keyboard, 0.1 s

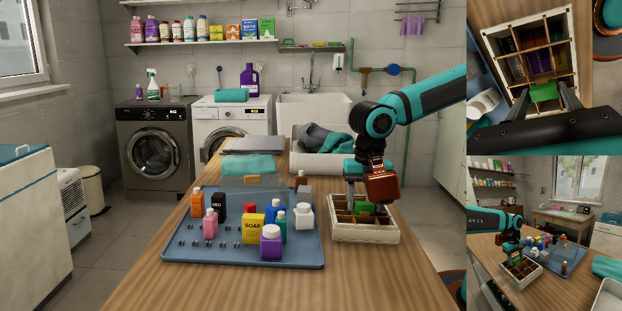R 323 407 865, -1 100 0, 99 1 -16, 57. Base. Camera 1293, -1 29 96, 100 3 0

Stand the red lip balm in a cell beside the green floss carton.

> r3
